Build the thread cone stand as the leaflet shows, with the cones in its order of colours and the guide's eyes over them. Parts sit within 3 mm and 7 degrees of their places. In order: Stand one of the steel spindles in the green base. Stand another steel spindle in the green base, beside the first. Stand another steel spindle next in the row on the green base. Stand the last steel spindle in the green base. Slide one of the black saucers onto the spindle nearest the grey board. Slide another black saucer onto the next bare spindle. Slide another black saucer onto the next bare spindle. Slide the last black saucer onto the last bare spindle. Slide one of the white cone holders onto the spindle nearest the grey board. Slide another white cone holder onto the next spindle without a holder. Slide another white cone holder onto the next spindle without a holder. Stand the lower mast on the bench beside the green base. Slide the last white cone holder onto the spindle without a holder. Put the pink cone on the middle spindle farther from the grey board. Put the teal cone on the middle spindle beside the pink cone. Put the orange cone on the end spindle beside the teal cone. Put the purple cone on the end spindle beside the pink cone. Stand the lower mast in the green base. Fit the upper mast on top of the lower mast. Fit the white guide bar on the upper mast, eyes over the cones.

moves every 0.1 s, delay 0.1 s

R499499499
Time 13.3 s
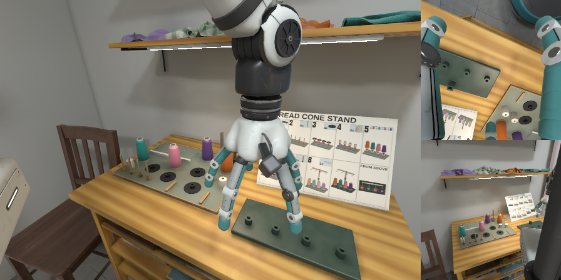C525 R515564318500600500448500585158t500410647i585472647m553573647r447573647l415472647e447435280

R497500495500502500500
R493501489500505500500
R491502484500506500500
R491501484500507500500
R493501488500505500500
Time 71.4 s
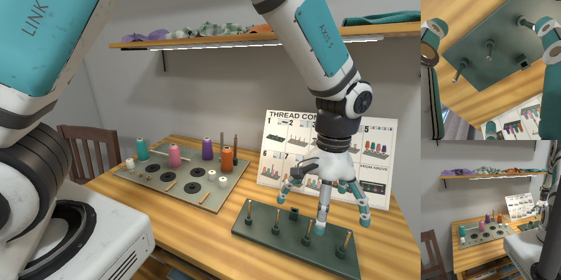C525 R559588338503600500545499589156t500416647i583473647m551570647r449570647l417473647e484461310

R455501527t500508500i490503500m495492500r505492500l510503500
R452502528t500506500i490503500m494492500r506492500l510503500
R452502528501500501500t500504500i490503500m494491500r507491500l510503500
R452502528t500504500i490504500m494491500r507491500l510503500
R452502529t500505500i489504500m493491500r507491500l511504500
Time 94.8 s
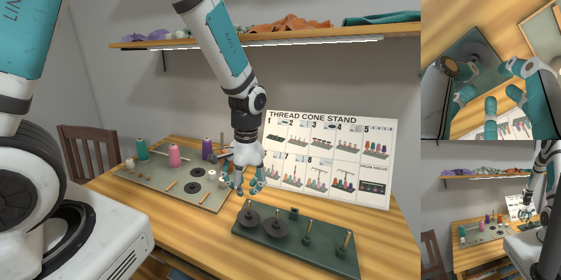C525 R516593361501600500546500589042t500471647i527491646m517524647r483524646l473491646e465454317

R460510534
R460510534
R460510534
R461510533
R461511533
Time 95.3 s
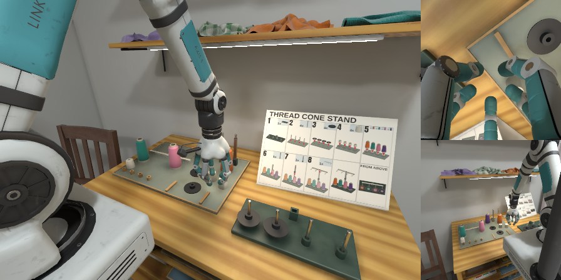C525 R494599380501600500546500589042t500471647i527491646m517524647r483524646l473491646e459456328

R462510532
R468508527
R476506520
R488503510
R497501502
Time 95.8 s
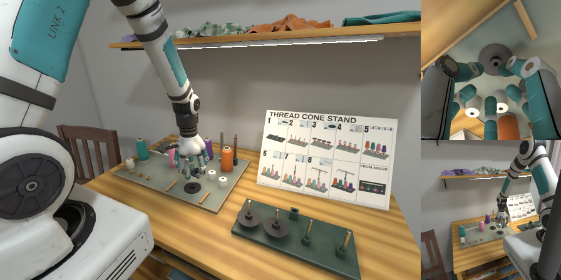C525 R476604396501600500546500589042t500471647i527491646m517524647r483524646l473491646e454460338

hold
hold
R501509499t500502500i499500500m499498500r501499500l501501500
R501520499t500506500i496501500m497496500r503497500l504502500
R502527499m497496500
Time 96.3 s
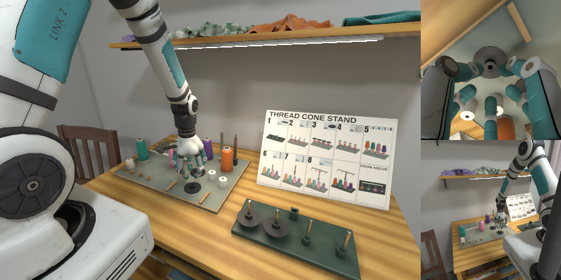C525 R475606397501600500545500589042t500472647i527491646m517523647r483523646l473491646e454461340

R502528498t500506500i495502500m497496500r503496500l505501500
R501522498t500506500i495502500m497496500r502496500l505501500
R500515498t500506500i495502500m497496500r502496500l505501500
R500507499t500506500i495502500m497495500r503496500l505502500
Rt500506500i495502500m496495500r503496500l505502500
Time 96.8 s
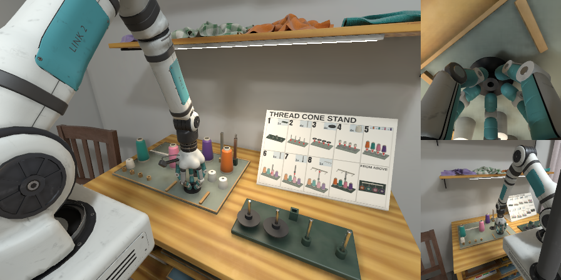C525 R476619397500600500545500589026t500481647i521493647m513517647r487518647l479493647e457468348

Rt500501500i495502500m496495500r503496500l505502500
Rt500499499i495501500m499499499r503496500l505502500
Ri494502500r500500499l501500500
R500500498t500506498i496501498m496495498r503497498l504501498
Rt500509497i492503495m493491495r506493495l509503495
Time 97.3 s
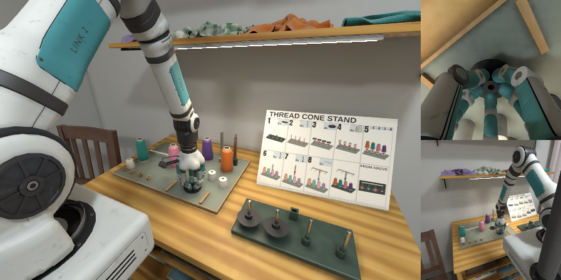C525 R475619397501600500545500589020t500483647i516495648m511514647r489515647l484495648e457468348

Rt500509497i491503494m492490494r507491495l511503494
R501499499t500508496m493490494
R500494499
R501487498
R506480495
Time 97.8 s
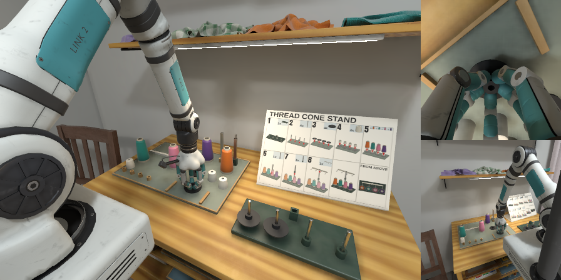C525 R475618397501600500545500589017t500486647i514495647m510514647r489515647l484495647e457468348

R514475491
R527476482
R538479475500499500500
R544482471
R545484471
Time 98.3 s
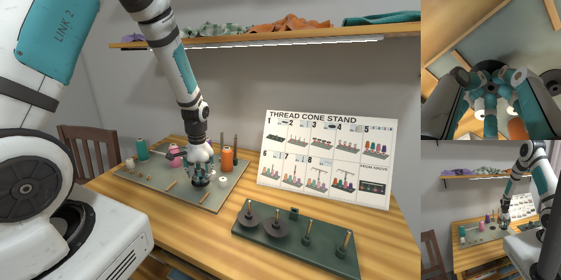C525 R486607390500600500545499589017t500486647i514495647m510514647r489515647l484495647e459461337

R546485471
R546485471i493503496l510502495
R546485471
R545486470
R545487469
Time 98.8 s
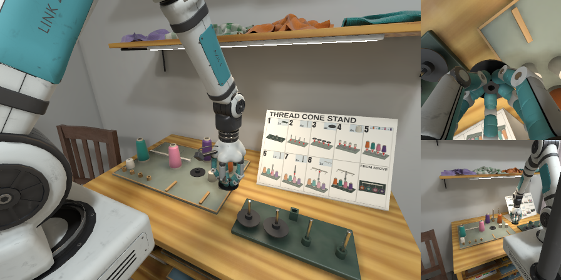C525 R511599375500600501545499589017t500486647i515495647m510514647r489514647l484495647e467458326

R544487468499500499500
R542488466
R541488465
R540490462
R539492460
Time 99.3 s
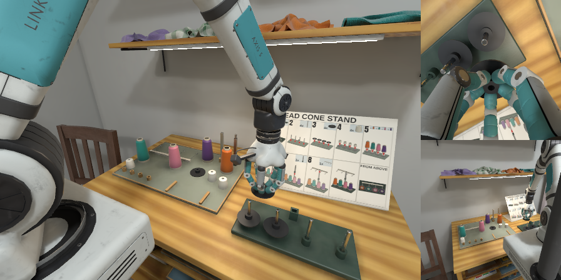C525 R534593358500600500545500590017t500486647i515495647m510514647r489514647l484495647e474458317

R537496459
R535500460i494504496m492489493r507492494
R528505466500500500500
R521507475
R510505486
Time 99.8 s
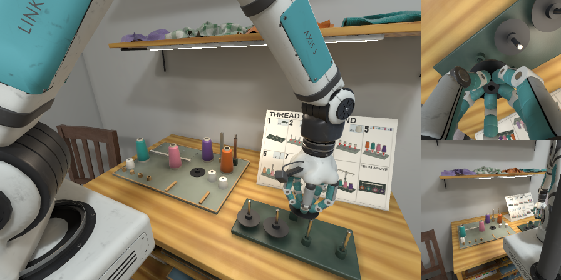C525 R554592337500600500545500590017t500486647i515495647m510513647r489514646l485495647e483461310

R502502495
hold
hold
Rt500509495i493503496r507493495l509502495
hold
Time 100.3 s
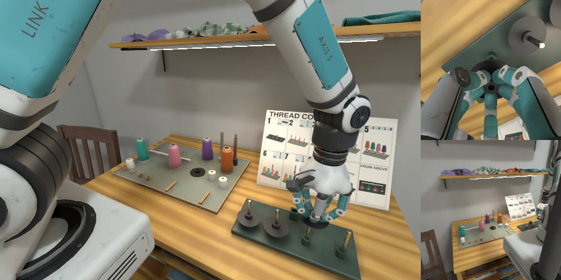C525 R557594334500600500545500590017t500486647i515495647m510513647r489514646l485495647e486462309

hold
R498499501
hold
hold
hold
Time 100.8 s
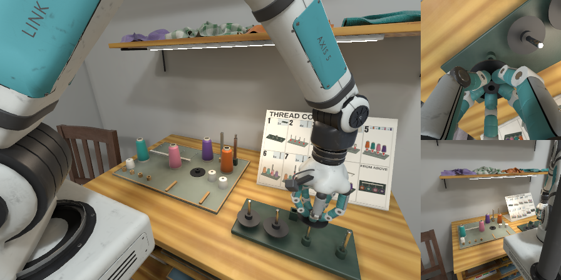C525 R556594334500600500545500590017t500486647i515495647m510513647r490515646l485496647e485462309

R498500498
R498502497500500501500
R498504498
R499505499m491489492r506492495l509501495
R499507499
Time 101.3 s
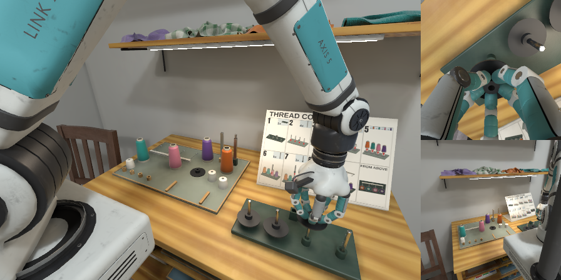C525 R556595334499600500545500589017t500486647i515495647m510513647r490515646l485496647e486462309

R499509499
R499513499
R499516499
R499517499
R499518500
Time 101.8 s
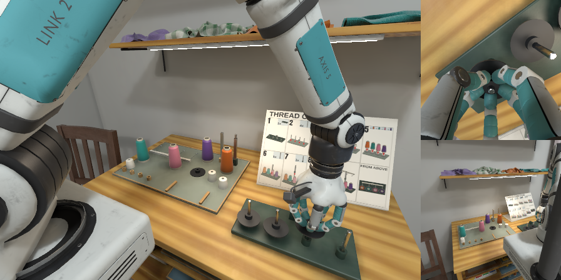C525 R556602333499600500545500590016t500486647i515495647m509513647r489514646l484495647e489465310

R500517500
R499517499
R499512499
R499508499
Rm492488492l508501496
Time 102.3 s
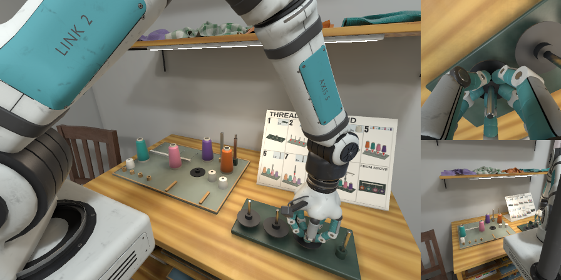C525 R556611333499600500545501590016t500486647i515495646m509513647r489514646l484495647e494470312

hold
R499499500
hold
Rt500507496i495502497m494491494r505495496l506501497
Rt500502499i498501499m498497498r502498499l502500499
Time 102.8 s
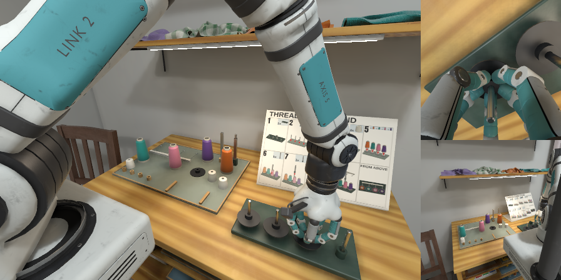C525 R556611334499600500545500590016t500486647i515495647m510513647r489514646l484495647e495470312

R499500499t500499500i501500500m500501500r500501500l499500500
hold
R499498499t500499500i501500500m500501500r500501500l499500500
Ri501500500m501501500r499501500l499499500
R499496499t500497500i503499500m502502500r498502500l497499500
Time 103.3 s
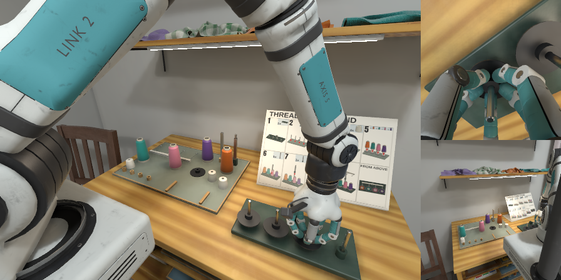C525 R556611334499600500545500590021t500484647i516495647m511515647r488516647l482495647e495470312

R499492499t500493500i506498500m504505500r496505500l494498500
R499487500t500490500i509497500m505507500r495507500l492497500
R499481500t500490500i509497500m505507500r495508500l492497500
R499475500r497505500
R500470499r499502500
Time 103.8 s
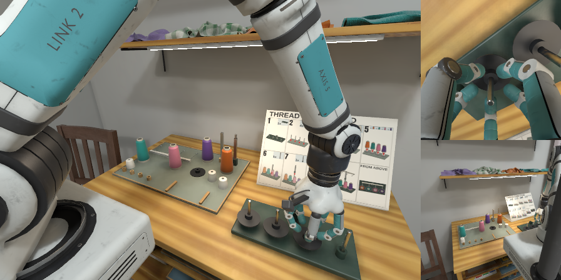C525 R556605334499600500545500590040t500472647i525492647m516522647r483524647l474492647e492468311

R498468501r501499500
R489472512r501499500
R478478524500501500500
R469489533500502500500
R466499538
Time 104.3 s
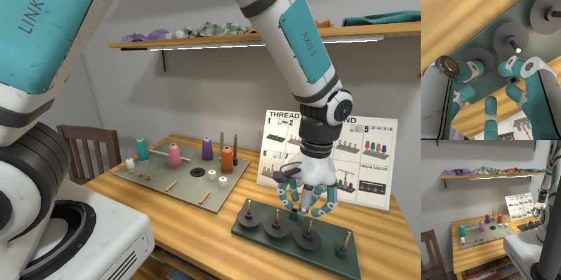C525 R550591341500600500545500589043t500471647i528491647m517524647r483524647l472491647e482460310

R465504540500501501500
R465505540500501501500
R465505540501502500500
R465506539
R465506539501501500500
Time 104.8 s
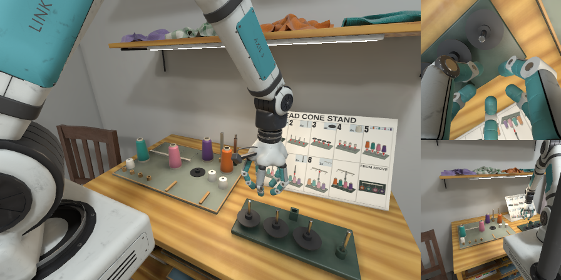C525 R531594362500600500548500588043t500471647i528491647m517524647r483524647l472491647e475458319

R465506539
R466506539500501500500
R466506539500502500500
R466506539
R465506539501501501500
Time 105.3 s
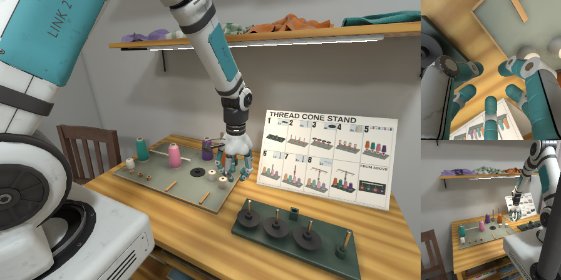C525 R512598384500600499550501586043t500471647i528491647m517524647r483524647l472491647e469460329

R465506539501501501500
R466506539501501500500
R466506539501502500500
R466506539
R466506539501501500500
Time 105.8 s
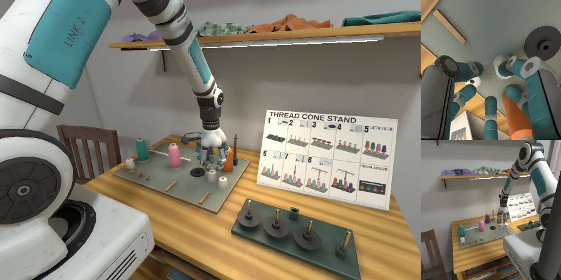C525 R494601406500600499552500585043t500471647i528491647m517524647r483524647l472491647e462465341

R467506537501501500500
R472505531
R480503523
R490501512
R497499503500501500500
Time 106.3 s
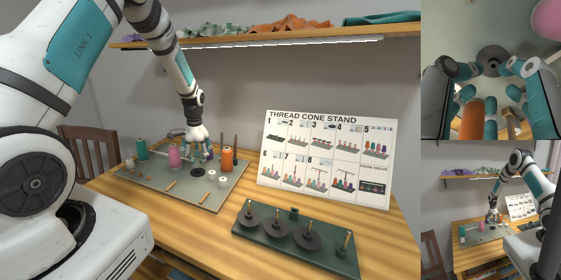C525 R479605422501600500553500585043t500471647i528491647m517524647r483524647l472491647e456471351

hold
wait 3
R501499498
R502499498
hold
hold
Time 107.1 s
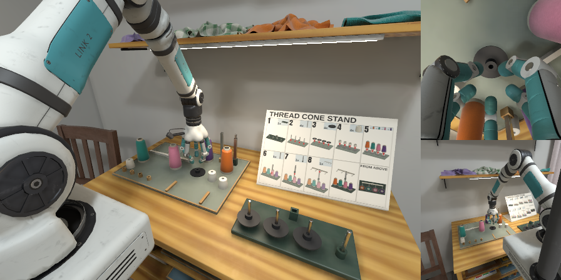C525 R479604423501600500554500584043t500471647i528491647m517524647r483524647l472491647e456472352

hold
R500510499t500505500i496501500m497496500r502497500l504501500
R500520499t500506500i495502500m496495500r503496500l505502500
R500527499t500506500i495502500m496495500r503496500l506502500
R501527499t500506500i495502500m496495500r503496500l506502500
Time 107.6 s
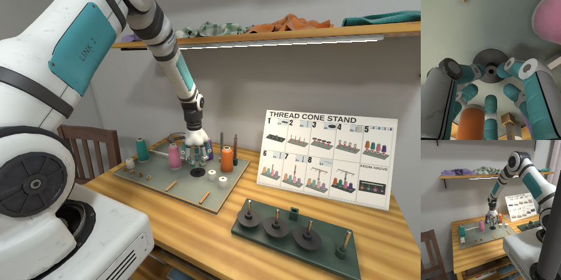C525 R479610423501600499554500584034t500476647i524492647m515520647r485521647l476492647e456474354

R500523498t500506500i495502500m496495500r503496500l506502500
R500515498t500506500i495502500m496494500r503496500l506502500
R500507499t500506499i494502499m496494499r503495499l506502499
Rt500506500i494502500m496494499r503495500l506502500
Rt500501499i495501500m499499499r503496500l501500499
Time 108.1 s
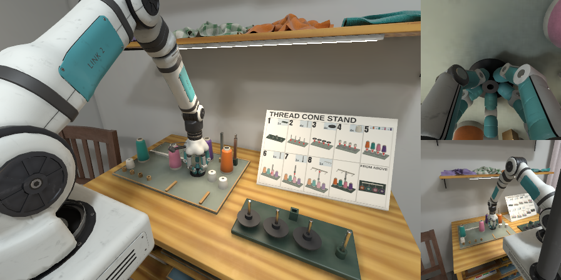C525 R479619423501600500554500584019t500483647i517495647m510514647r489515646l483494647e458480359

Ri499500500r503496500
Rt500506497i495501497m496494496r503497497l507502496
Rt500510496i491503495m493490495r505493495l512504495
Rt500510496i490503495m493490495r505493495l512505495
hold
R501499498m493490494r505492495l511504494
R501495498
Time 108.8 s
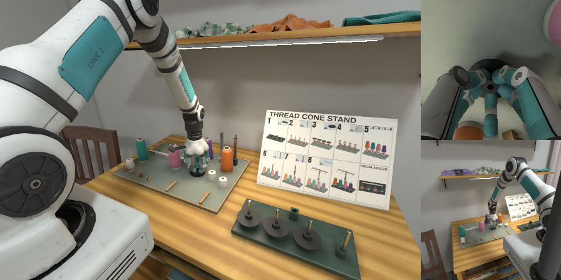C525 R479619423501600500554500584017t500484647i515496647m510513647r490513647l484495647e458480359

R501488498
R503478495
R508472490
R519469481500499500500
R528471471
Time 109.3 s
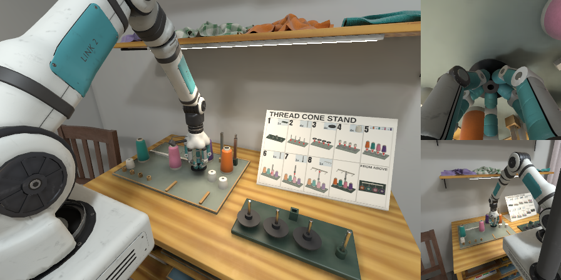C525 R481610420501600500554500584016t500484647i515496647m510513647r490513647l484495647e457474354

R534476465500499500500
R536482462500498500500
R537488460
R538491460
R538493460499499500500
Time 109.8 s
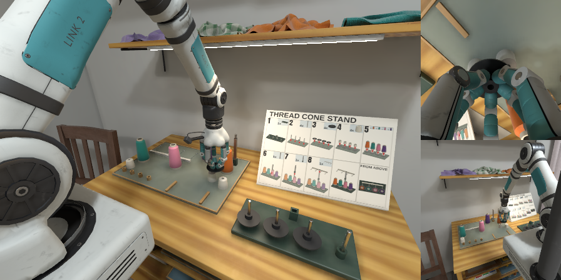C525 R500600401500600500552500586016t500484647i515496647m510513647r490513647l484495647e463465340

R538493460
R538493460500499500500
R538492460500499499500
R537493460i490502495l510505495
R537493460499499500500
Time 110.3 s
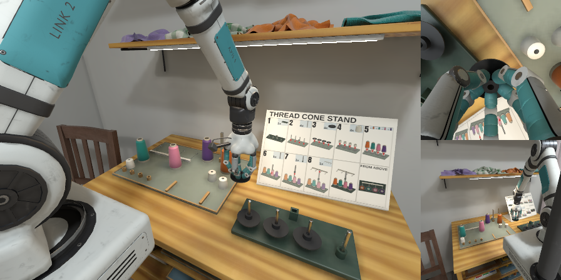C525 R521596380500600500550500587016t500484647i515496647m510513647r490513647l484495647e470461329

R538493460500498500500
R538493460
R537494460499499499500
R537494460499499499500
R538494461
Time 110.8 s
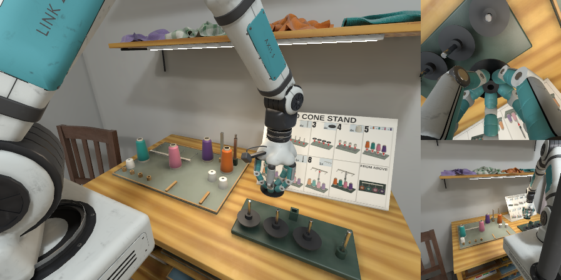C525 R541593359500600500548500588016t500484647i515496647m510513647r490513647l484495648e478460320

R538494460500499500500
R537495460
R537496460499499499500
R537498461499499499500
R535501462500499500500
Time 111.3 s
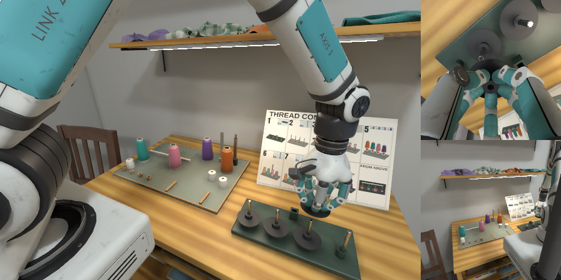C525 R562591338501600500546500589016t500484647i515496647m510513647r490513647l484495648e487463311

R530505468500499500500
R522507476
R510505487
R502501495
hold
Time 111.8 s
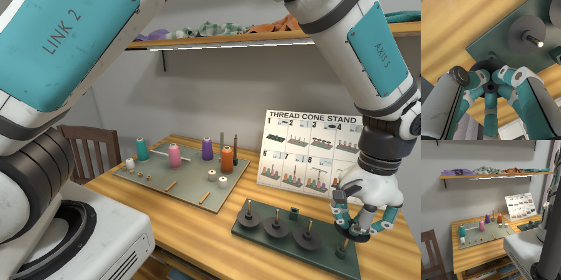C525 R574594325500600500545500589016t500484647i515496647m510513647r490513647l484495648e495469306

hold
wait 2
R498499500
R497498501
hold
hold
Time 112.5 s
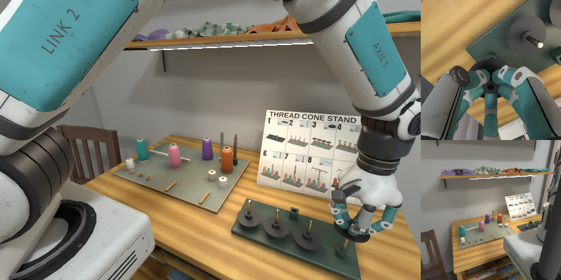C525 R574594325500600500545500589016t500484647i515496647m510513647r490513647l484495648e495469306

Rt500508496i490503494r505491494
hold
R499501499
R498503499
R498504499
R498504499500499499500
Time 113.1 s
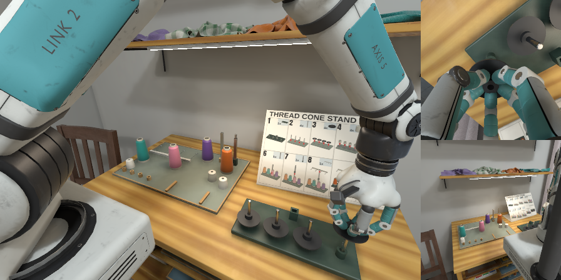C525 R573595325500600500545500589016t500484647i515496647m510513647r490513646l484495648e495469306

R498505499
R499507499
R499511499
R499514500
R499517500
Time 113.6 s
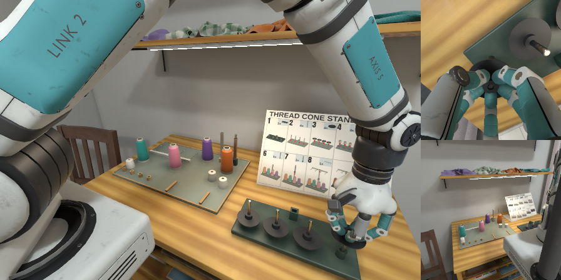C525 R573600325501600500544500590017t500484647i515496647m510513647r490513646l484495648e497471306

R500517500
R499517499
R499517499
R498515499
R499510499
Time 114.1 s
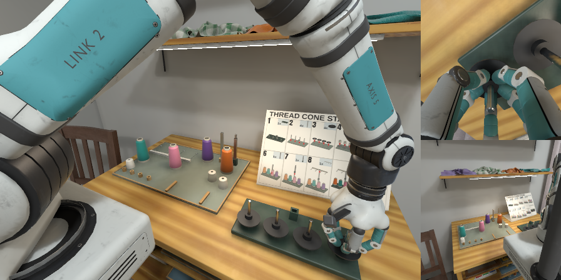C525 R573609325501600500544500590017t500484647i515496647m510513647r490513646l484495648e501475308

R499505500
hold
hold
R498500499t500506497i493501496m494493496r504493496l508504496
Rt500502499i497500499m498498499r502498499l503501499
Rt500499500i501500500m501500500r500501500l499500500
